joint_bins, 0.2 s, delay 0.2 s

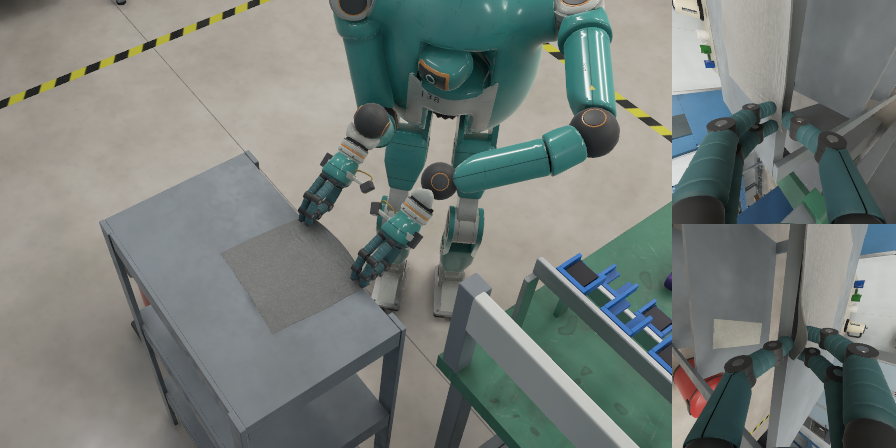R joints 30 -12 -1 129 -42 -91 18, 498 -252 902, 68 -41 -61, 53 -29 79, 1, tips 0 2 144, 12 27 146, -12 13 148. L joints 99 31 -86 84 -141 40 -117, 626 -122 903, 62 -50 -61, -47 39 -79, 3, tips 0 5 147, 12 -17 148, -12 -14 148. Torso joints 446. Camera 1505 -39 2152, -62 -10 -78, -17 99 1

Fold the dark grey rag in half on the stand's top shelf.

128 128 128 128 128 128 128 0 128 125 129 128 131 128 128 130 129 128 128 128 128 128 128 128 0 128 119 120 128 136 123 128 135 124 128
